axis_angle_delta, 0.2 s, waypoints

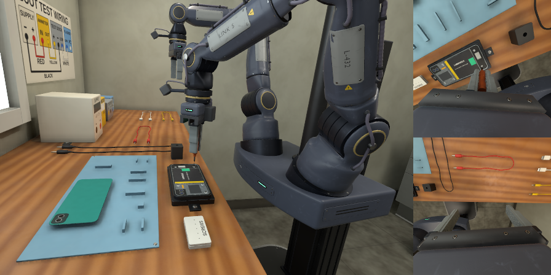R 362 -361 1070, 0 0 -100, 0 -100 0, 110. L 382 26 895, 0 0 -100, -60 -80 0, 14. Camera 550 571 1085, -33 -90 -27, -94 32 7

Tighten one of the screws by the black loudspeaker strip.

right position: 0.1 0.0 0.0; rotation: -0.57 -0.82 -0.01 0.1
left position: -0.1 0.1 0.4; rotation: -0.01 0.00 1.00 25.0; gripper: 0.0
